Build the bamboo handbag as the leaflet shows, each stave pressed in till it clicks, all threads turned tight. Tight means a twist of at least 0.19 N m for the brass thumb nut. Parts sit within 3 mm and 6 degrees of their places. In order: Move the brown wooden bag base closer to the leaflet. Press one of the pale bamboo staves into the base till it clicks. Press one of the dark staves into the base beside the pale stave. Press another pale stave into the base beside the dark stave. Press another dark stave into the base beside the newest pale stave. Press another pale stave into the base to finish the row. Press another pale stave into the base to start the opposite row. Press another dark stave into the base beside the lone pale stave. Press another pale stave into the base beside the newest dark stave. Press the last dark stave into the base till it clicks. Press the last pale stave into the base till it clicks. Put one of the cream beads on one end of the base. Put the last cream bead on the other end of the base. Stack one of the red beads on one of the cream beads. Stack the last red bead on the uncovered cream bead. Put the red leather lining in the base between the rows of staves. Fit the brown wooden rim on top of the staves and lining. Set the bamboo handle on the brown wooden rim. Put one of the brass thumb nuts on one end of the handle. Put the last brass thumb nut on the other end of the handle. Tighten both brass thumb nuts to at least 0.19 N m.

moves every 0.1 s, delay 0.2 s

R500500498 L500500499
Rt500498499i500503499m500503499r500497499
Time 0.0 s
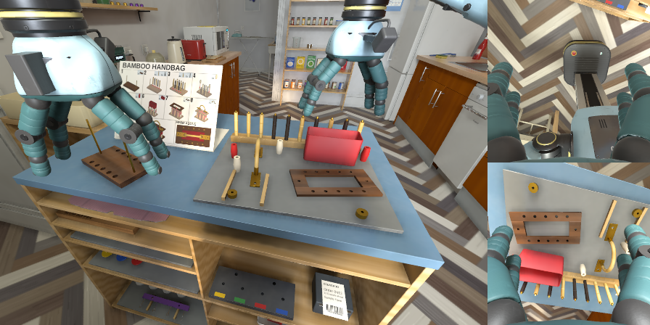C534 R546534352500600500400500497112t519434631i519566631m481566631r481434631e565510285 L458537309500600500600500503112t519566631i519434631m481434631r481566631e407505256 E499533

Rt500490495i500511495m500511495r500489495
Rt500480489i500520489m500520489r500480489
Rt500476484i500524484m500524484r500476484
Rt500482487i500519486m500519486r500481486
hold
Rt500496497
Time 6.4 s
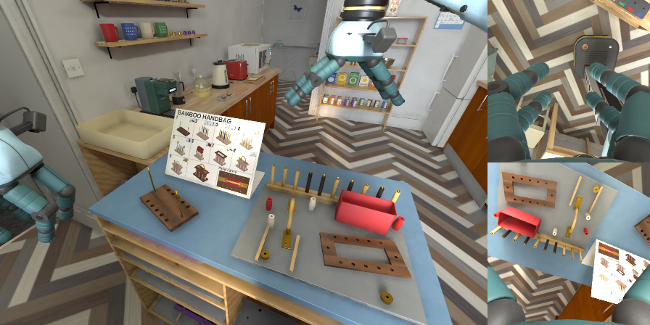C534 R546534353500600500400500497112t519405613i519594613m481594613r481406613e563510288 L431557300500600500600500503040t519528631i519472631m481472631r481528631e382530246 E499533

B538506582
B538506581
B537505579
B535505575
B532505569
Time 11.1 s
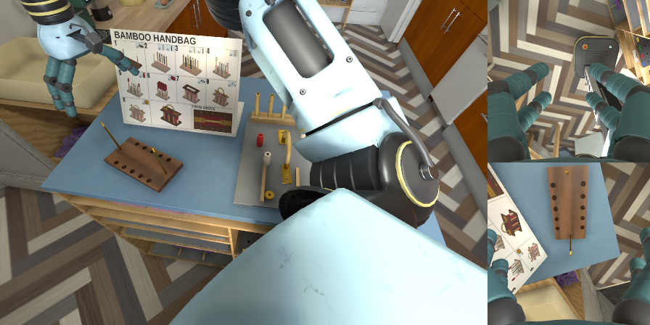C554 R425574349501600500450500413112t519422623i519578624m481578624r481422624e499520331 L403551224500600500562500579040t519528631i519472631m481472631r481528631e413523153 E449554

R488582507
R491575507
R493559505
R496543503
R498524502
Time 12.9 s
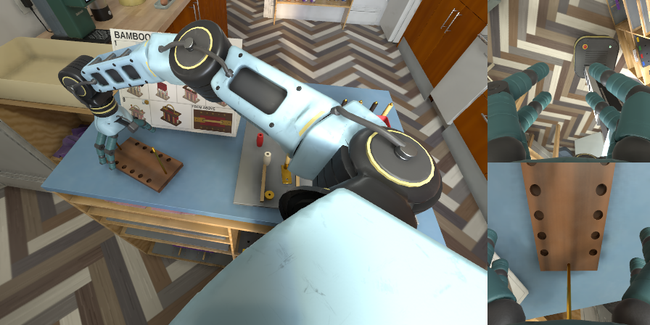C554 R417622353500600500453500412112t519422623i519578624m481578624r481422624e488547332 L403551224500600500562500579040t519528631i519472631m481472631r481528631e413523153 E449554

R501524500
R501528501
R501528500
R501526500
R502521499
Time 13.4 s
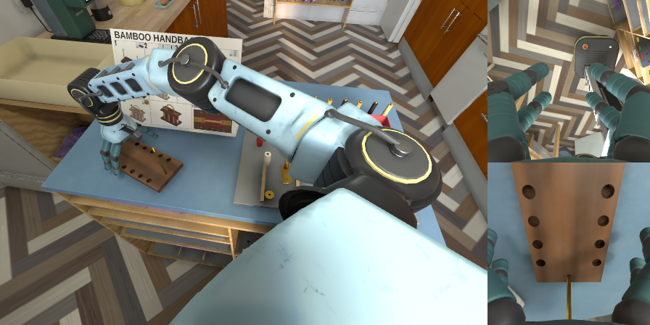C554 R417631353500600499453500411112t519422623i519578624m481578624r481422624e487552330 L403551224500600500562500579040t519528631i519472631m481472631r481528631e413523153 E449554

R502517499
R502510499
hold
hold
hold
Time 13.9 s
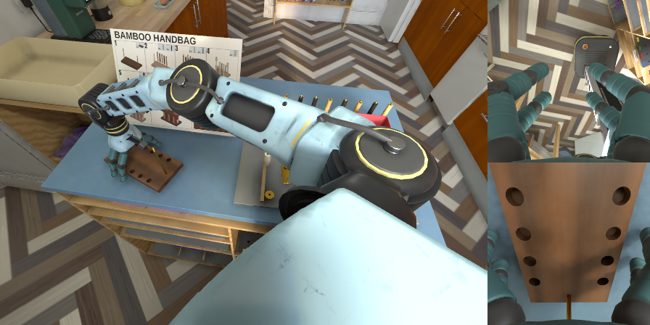C554 R417639353500600500453500412112t519422623i519578624m481578624r481422624e485559327 L403551224500600500562500579040t519528631i519472631m481472631r481528631e413523153 E449554

hold
Rt500510507i500488507m500488507r500512507
hold
Rt500511506i500489506m500489506r500511506
Rt500511503i500490503m500490503r500510503
Rt500505502i500495502m500495502r500505502
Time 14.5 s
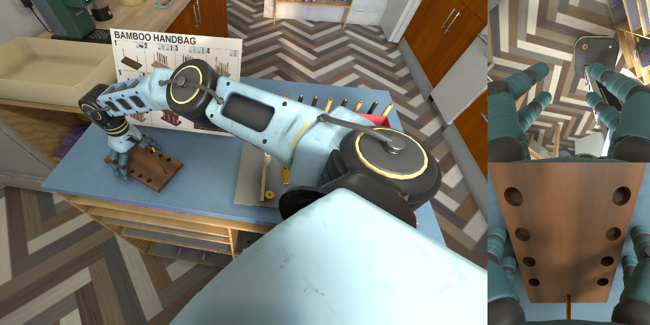C554 R417639353500600500453500412112t519429628i519570628m481570628r481429628e485559327 L403551224500600500562500579040t519528631i519472631m481472631r481528631e413523153 E449554

Rt500510504i500485505m500486505r500515505
Rt500516505i500476506m500476506r500525506
Rt500518505i500474506m500474506r500526506
Rt500517504i500475505m500475505
hold
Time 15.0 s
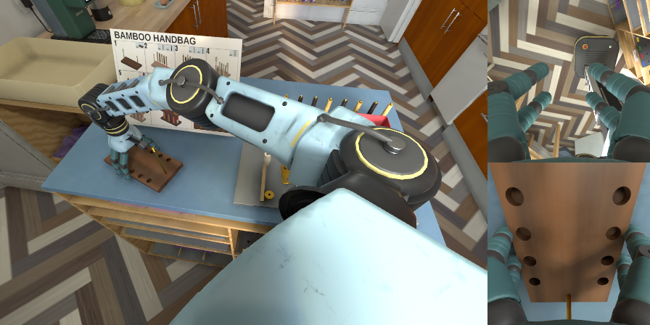C554 R417639354500600500453500412111t519436632i519563632m481563632r481436632e485559327 L403551224500600500562500579040t519528631i519472631m481472631r481528631e413523153 E449554

hold
R502491499
R506483501500499500500
R524478506501494501500
R548481510500488501500e548467542
R568485513500482500500e565468545
R577489513499480500500e572481540
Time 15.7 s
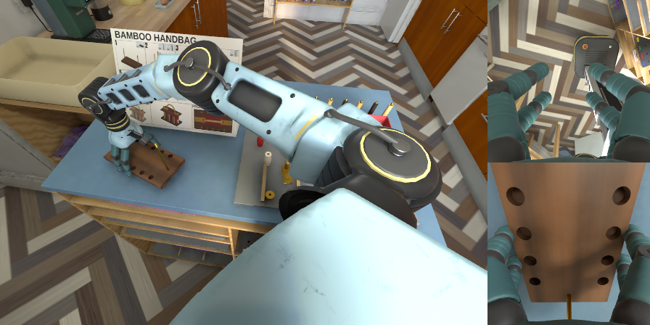C554 R421634355500600501457501410110t519437632i519564632m481563632r481436632e489554331 L403551224500600500562500579040t519528631i519472631m481472631r481528631e413523153 E449554

R573494513499480500500e568491530
R563499511499483499500
R540507507499489499500
R520513503
R506512500
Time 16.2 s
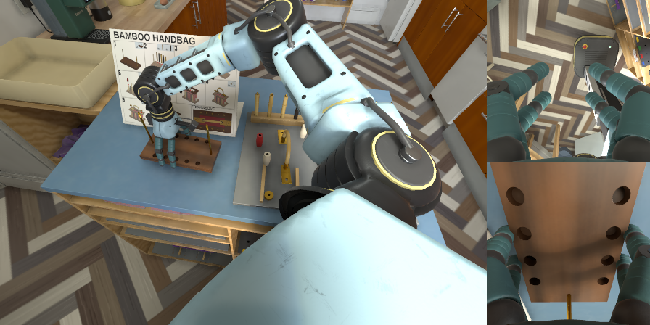C555 R449632360498600501483500401110t519437632i519564632m481563632r481436632e517544348 L403551224500600500562500579040t519528631i519472631m481472631r481528631e412524152 E449554

hold
hold
hold
hold
hold
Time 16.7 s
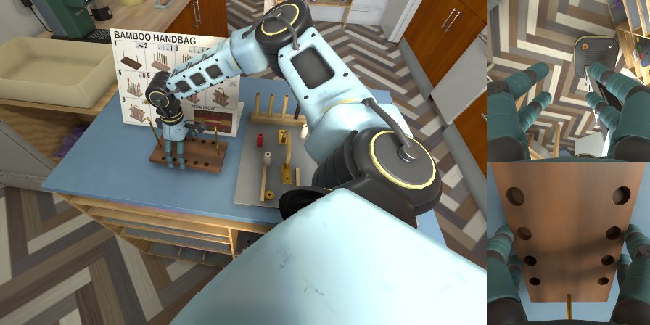C555 R453636361499600500486500401110t519437632i519564632m481563632r481436632e521546349 L403551224500600500562500579040t519528631i519472631m481472631r481528631e413523153 E449554

hold
hold
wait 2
R501501499
R501504499501499499500
R501506499e497509500
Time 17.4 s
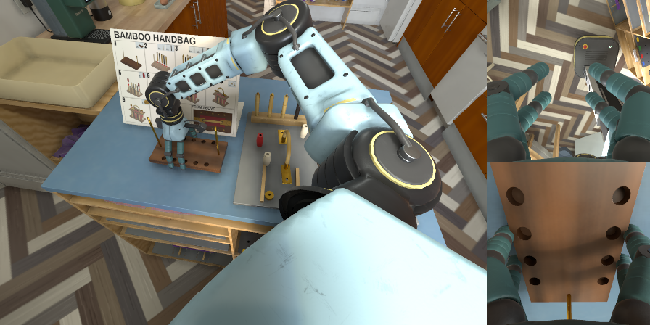C555 R452636361499600500486500401110t519437632i519564632m481563632r481436632e521546349 L403551224500600500562500579040t519528631i519472631m481472631r481528631e412523153 E449554

R501506499e499513501
R501505499e501509500
R501503499
R501502499
hold
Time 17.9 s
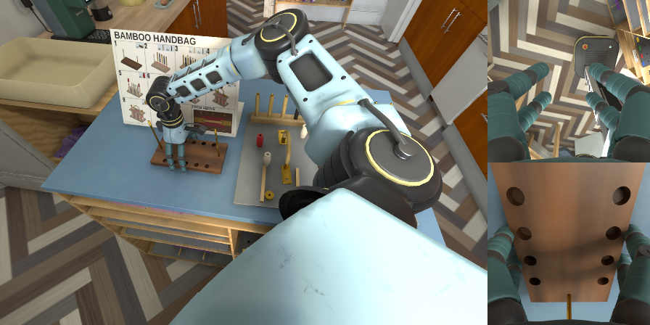C555 R452639361500600500487501401110t519437632i519564632m481563632r481436632e520550349 L403551224500600500562500579040t519528631i519472631m481472631r481528631e413524153 E449554

R501500499500500500500
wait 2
Rt500512503i500481504m500481504r500518504
R501499499t500504501i500494502m500494502r500506502
Rt500499500i500501500m500501500r500499500
R501497499t500497499i500503499m500503499r500497499
R501489499t500495498i500505498m500505498r500496498
R501481500t500491495i500509495m500509495r500492495
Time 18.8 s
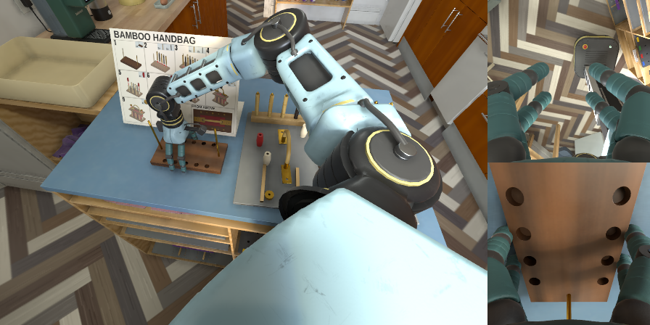C554 R452638361500600500487500401112t519435631i519565631m481565631r481435631e520549349 L403550224500600500562500579040t519528631i519472631m481472631r481528631e412523153 E449554

R501477500t500493496i500507496m500507496
R501479500r500495497
R501486499
hold
hold
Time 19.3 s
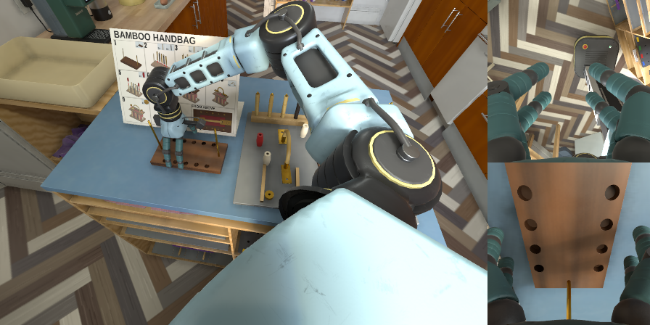C554 R452632361500600500487500401112t519426627i519573627m481573627r481427627e522546350 L403550224500600500562500579040t519528631i519472631m481472631r481528631e412523153 E449554

hold
R507491505500498500500t500506504i500494504m500493504r500506504
R515480512500495500500t500512504i500488504m500487504r500512504
R526464522500491500500t500513504i500487504r500512504
R536453527500490500500t500511502i500488502m500490502r500511502
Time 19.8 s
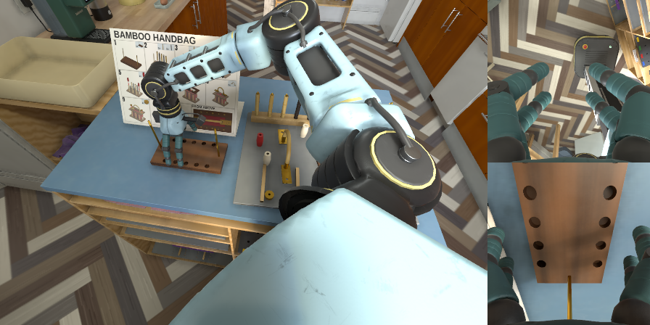C554 R453629362500600500488500401112t519429629i519571629m481570629r481429628e523545350 L403550224500600500562500579040t519528631i519472631m481472631r481528631e413523153 E449554

R545447522500494500500t500513501i500487501m500487501r500514501
R553449512500501500500t500512500i500488500m500488500r500513500
R561456502499511499500t500511500i500489500m500489500r500512500
R569466499499518499500t500510500i500489500m500489500r500512500
R571477510499518499500t500511500i500489500m500489500r500512500
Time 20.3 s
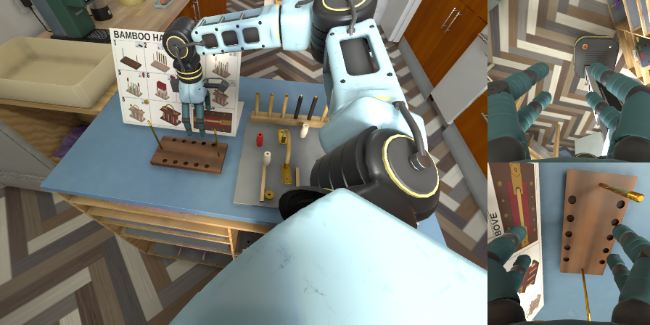C555 R470609371499600501495501400086t519450631i519552631m481552631r481448631e541540350 L403550224500600500562500579040t519528631i519472631m481472631r481528631e412523153 E449554

R571487527499513499500t500511500i500489500m500489500r500512500
R565496544t500511500i500489500m500489500r500512500
R557503554499501498500t500511500i500489500m500489500r500512500
R541511559500494498500t500505500i500490500m500490500r500505500e497497500
R526516558501489498500t500504500i500495500m500495500r500505500
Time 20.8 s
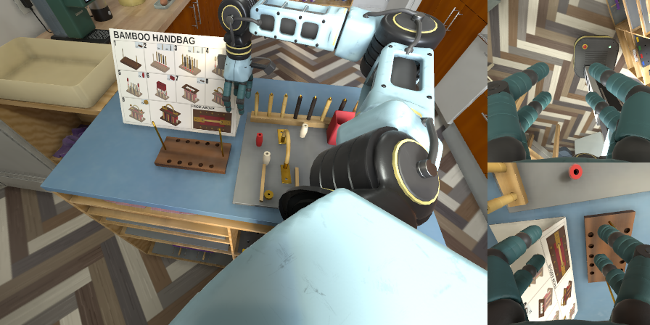C554 R497601379498600500476499403057t519465632i519538632m481538631r481463631e566547344 L403550224500600500562500579040t519528631i519472631m481472631r481528631e412523153 E449554

R510516547502488499500t500503499i500497499m500497499
R500513531502489499500t500508498i500491498m500491498r500511498
R496507516t500501500i500499500m500499500r500501500
Rt500498500r500499500
hold
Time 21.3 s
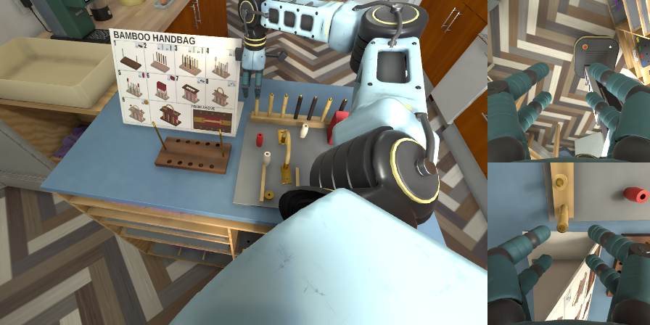C555 R507607401500600499489499401037t519474631i519528631m481528631r481473631e560545346 L403551224500600500562500579040t519528631i519472631m481472631r481528631e412523153 E449554

Rm500501500
hold
hold
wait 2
R500500498
hold
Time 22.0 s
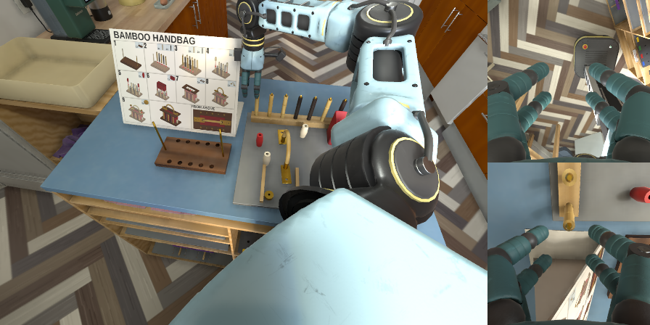C555 R506608403500600500491500400040t519472631i519528631m481528631r481472631e558544347 L403551224500600500562500579040t519528631i519472631m481472631r481528631e412523153 E449554

hold
R500499499
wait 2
R501507498t500511500i500487500m500488500r500512500
R502515498
R502518498t500511500i500487499m500488500r500512500
R501515499t500510500i500494499m500495500r500505500
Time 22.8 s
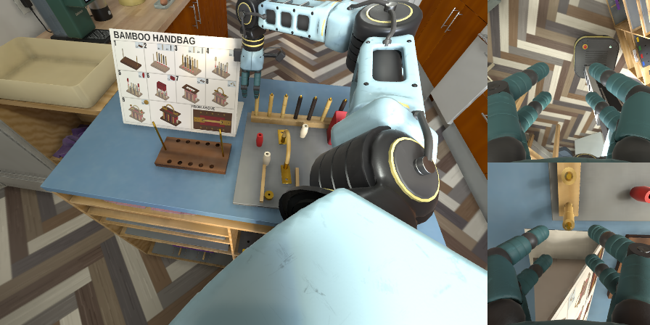C554 R506608403500600500491500400035t519474631i519526632m481526631r481474631e558545347 L403551224500600500562500579040t519528631i519472631m481472631r481528631e412523153 E449554

R501509499t500504500i500494500m500495500r500505500
Rt500504500m500495500r500505500
Rt500501499i500495498m500495498r500505498
Rt500502499m500496498r500504498
Rt500505498i500493497m500495498r500505498
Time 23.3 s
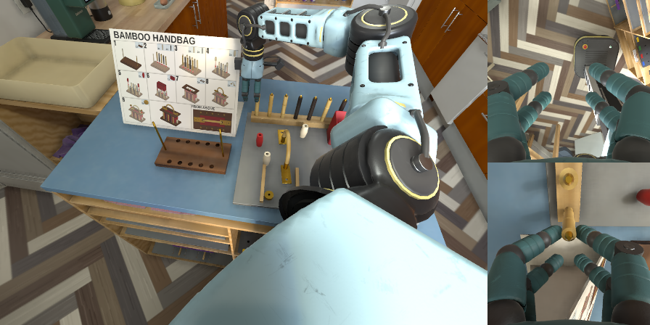C555 R506614403500600500491500400010t519487631i519514632m481513631r481487631e558546347 L403551224500600500562500579040t519528631i519472631m481472631r481528631e412523153 E449554

Rm500496499
hold
Ri500493498
Rr500502500
R500497499t500507498i500489496m500495498r500505498
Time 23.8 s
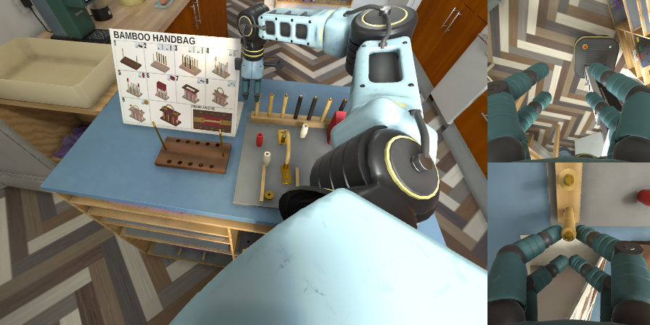C555 R506614403500600500491500400009t519488631i519513631m481507629r481492629e558546347 L403550224500600500562500579040t519528631i519472631m481472631r481528631e412523153 E449554

R500490499t500515494i500477489m500484492r500516492
R500481498t500523488i500466479m500473482r500527482
R502475495500499500500t500525485i500462473m500470477r500530477
R502475488500498500500t500520490i500469481m500476484r500524484
R497485468500492500500t500514493i500476485r500524485
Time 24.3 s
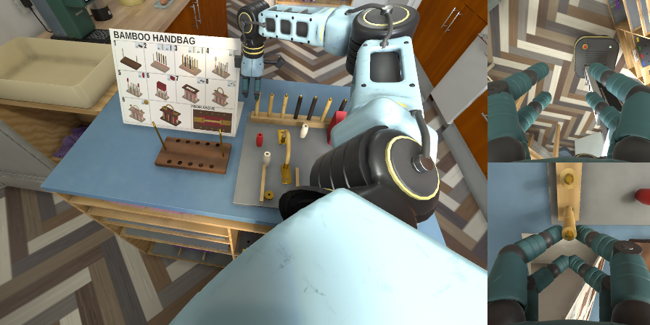C555 R506612403500600500491500400004t519490630i519511631m481505629r481495628e558546347 L403550224500600500562500579040t519528631i519472631m481472631r481528631e412523153 E449554

R489495449500487500500t500498503i500501503m500501503r500499503
R488501456499488500500t500499503
R492501475499493500500t500501502i500499502m500499502r500501502
Rt500502499i500496498m500496498r500504498
Rt500515492i500477487m500477487r500523487
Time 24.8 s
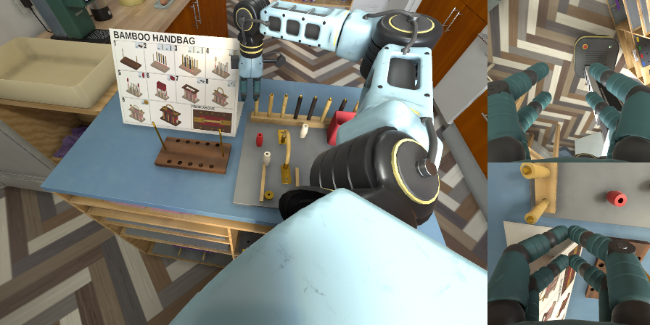C554 R504606390500600501503501400000t519493631i519507631m481507631r481493631e566548344 L403550224500600500562500579040t519528631i519472631m481472631r481528631e412523153 E449554

Ri500476486m500476486r500524486
Rt500508497i500487494m500487494r500513494
Rt500502499i500496498m500496498r500504498
R501498499t500501499i500497498m500497498r500503498
R501491502t500496500i500503499m500502499r500498499
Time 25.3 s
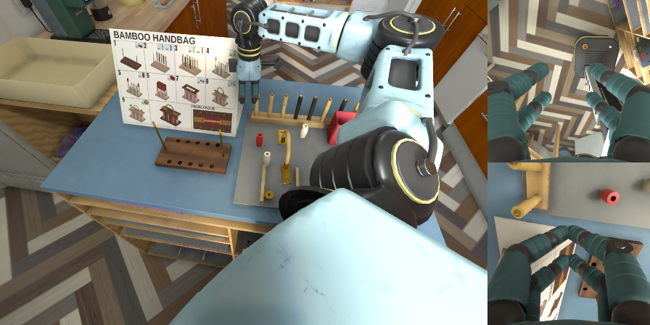C555 R503606388500600500505500400000t519494630i519505631m481505631r481495631e566548344 L403551224500600500562500579040t519528631i519472631m481472631r481528631e412523153 E449554

R502484507t500486501i500514501m500514501r500487501
R506488523500498500500t500479501i500522501m500522501r500478501
R510499538500496500500t500482500i500520500m500520500
R510510538i500512500
R507516525501498500500t500497500
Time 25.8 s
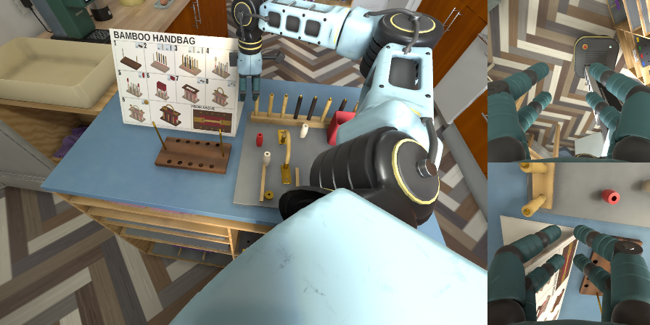C554 R504603391500600500506500400020t519481632i519517631m481517632r481483632e565547345 L403551224500600500562500579040t519528631i519472631m481472631r481528631e412523153 E449554

R504513511i500502500m500502500
hold
Rt500501500i500500499m500499501r500501500
Ri500499500m500499500
hold
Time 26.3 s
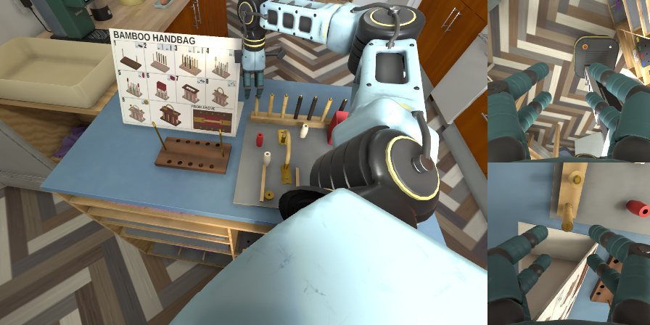C555 R507608402500600499509499400041t519471631i519529631m481529631r481471632e560546346 L403550224500600500562500579040t519528631i519472631m481472631r481528631e412523153 E449554

R500500499t500505500i500496501m500495500r500506500
R500507499t500513500i500488500m500488500r500513500
R500515499t500513500i500488500m500488500r500513500
R500518499500500499500t500512500i500487500m500487500r500512500
R500516499t500506500i500494500m500494500
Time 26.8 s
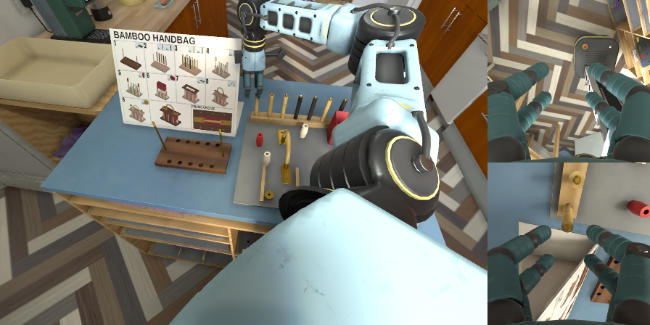C555 R506608402500600500509500400031t519477631i519524632m481524631r481477632e560546347 L403551224500600500562500579040t519528631i519472631m481472631r481528631e412523153 E449554

R500510499t500504500i500495500m500494500
R501505499t500503498i500495498m500497498r500505498
R501501499t500505497i500491496m500493497r500508496
Rt500504498i500493497m500496498r500505497
Rt500502499i500496498m500500499r500501499
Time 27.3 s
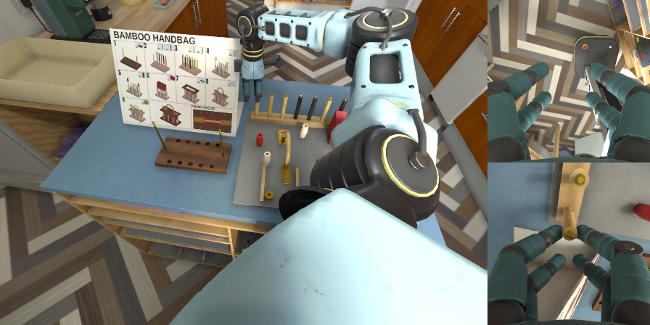C554 R506614402501600500509500400010t519488631i519514632m481512631r481489631e558547347 L403551224500600500562500579040t519528631i519472631m481472631r481528631e412523153 E449554

hold
Rm500501500
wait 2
R500490499t500504499i500494498m500498500r500501500
R501481499501500500500t500508497i500488495m500492497r500508497
R502476497501498500500t500513494i500481491m500485493r500515492
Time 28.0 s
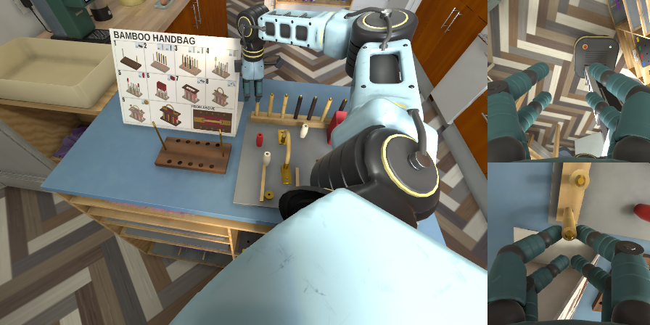C555 R506615402501600500509500400009t519488631i519513631m481510629r481493629e559547347 L403551224500600500562500579040t519528631i519472631m481472631r481528631e412523153 E449554

R501478493501495500500t500513494i500480490m500486492r500514492
R493487476500489500500t500514494i500478489m500484492r500515491
R481496459500486500500t500512495i500479490m500486493r500514493
R462495449t500513494i500478489m500485492r500515492e499496500
R445489448499495500500t500516492i500474486m500481489r500519488e482488506
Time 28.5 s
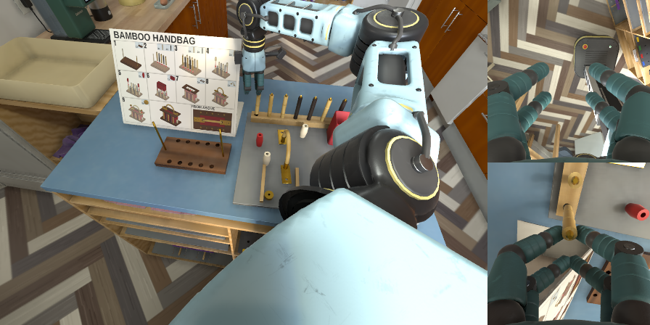C555 R506607400500600501514501401006t519490630i519512630m481507628r481496628e561546346 L403550224500600500562500579040t519528631i519472631m481472631r481528631e412523153 E449554

R432489450499489500500t500519490i500470482m500477485r500523485e465482511
R426496451499479500500t500521488i500467479m500474482r500526481e455482512
R425503452499469501500t500521487i500468477m500469477r500530477e447484511
R425506452499466501500t500522486i500468475m500466474r500533473
R428507453499467501500t500497503i500503503m500502503r500498503
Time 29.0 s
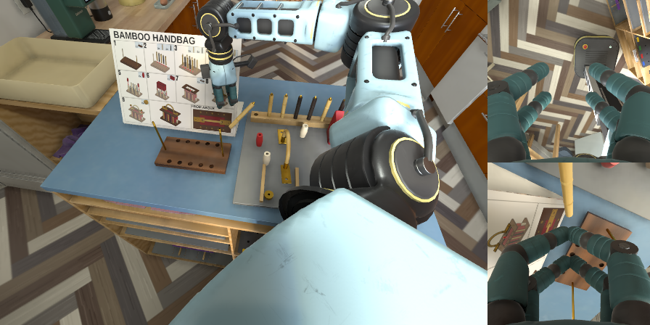C554 R483604378501600502533501406000t519495628i519505628m481506628r481496628e554542348 L403550224500600500562500579040t519528631i519472631m481472631r481528631e412523153 E449554

R449505466499477501500m500502503
R473503481t500499503i500501503m500500503r500500503
Rt500502501i500498501m500497501r500502501
Rt500504501i500496501m500496500
Rt500511494i500482491m500481490r500519490
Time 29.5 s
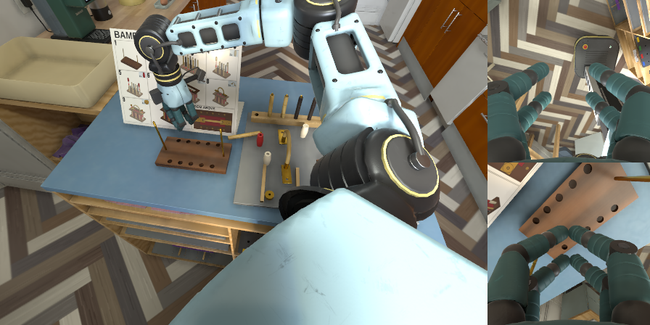C554 R459606362501600501566500425000t519492630i519507630m481508631r481494631e533538350 L403551224500600500562500579040t519528631i519472631m481472631r481528631e413523153 E449554

Rt500521487i500469479m500468478r500532478
Rt500514492i500478487m500477487r500522487
Rt500507497i500488494m500487494r500513494
R503495500500499500500t500504498i500492495m500491495r500509495
R507486503500497500500t500493500i500504498m500503498r500496498
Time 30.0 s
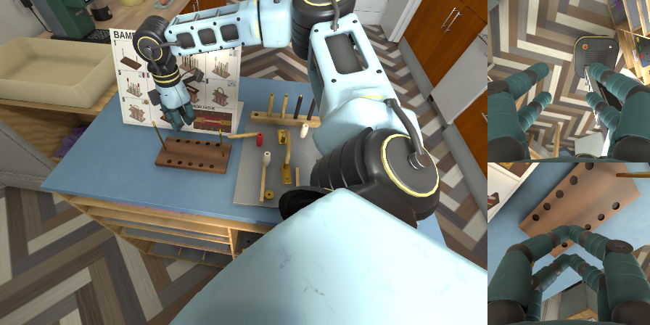C554 R458607361500600500567500426000t519495630i519505631m481506631r481496631e532538350 L403550224500600500562500579040t519528631i519472631m481472631r481528631e412523153 E449554

R520483511500490500500t500480501i500518500m500518500r500481500
R540490525500478500500t500477501i500524501m500523500r500476500
R560500537500467500500i500519501
R571506544500461500500
R575508546500459499500t500498500m500504500r500496500
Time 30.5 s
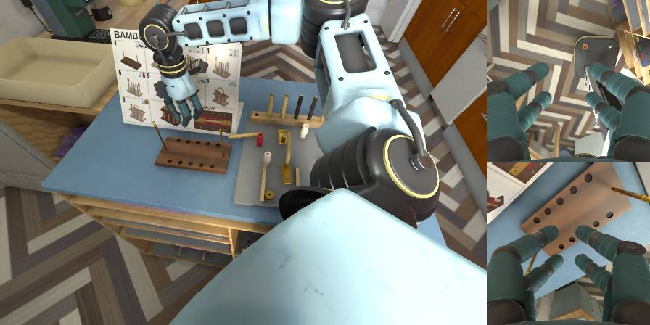C554 R464602365500600500575500434025t519478631i519519631m481519631r481481631e539538350 L403551224500600500562500579040t519528631i519472631m481472631r481528631e413523153 E449554

R575508547500458499500i500501500m500501500
R573508545500459499500t500501500
R569507543501461499500m500499500
R560506537501466499500i500499500r500501500
R546504528501474499500
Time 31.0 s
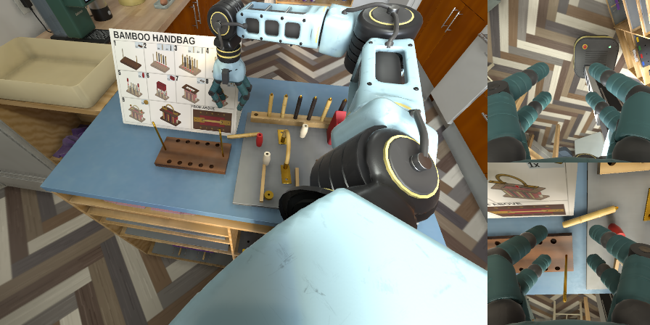C555 R494606386499600499599501489042t519471631i519529631m481529631r481471631e560546347 L403550224500600500562500579040t519528631i519472631m481472631r481528631e412523153 E449554

R529502517501484499500
R514501508501492499500
R505500502
hold
hold
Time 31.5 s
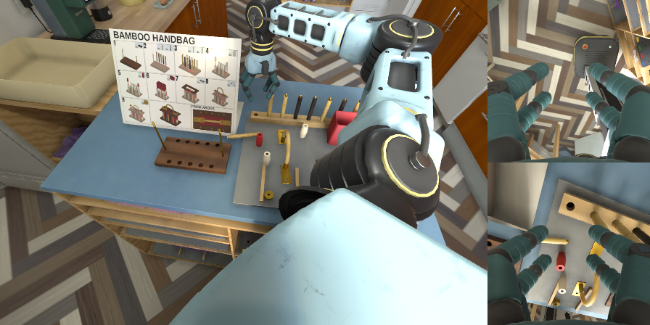C555 R512608398500600500597500525041t519471631i519528631m481529631r481472631e567549344 L403550224500600500562500579040t519528631i519472631m481472631r481528631e412523153 E449554

hold
R499490497499504500500t500506500i500495500m500495500r500505500
R497483495497510500500
R491485489493523500500t500506500i500495500m500495500r500505500
R486495484488536500500t500504499i500495499m500495499r500505499e488493504
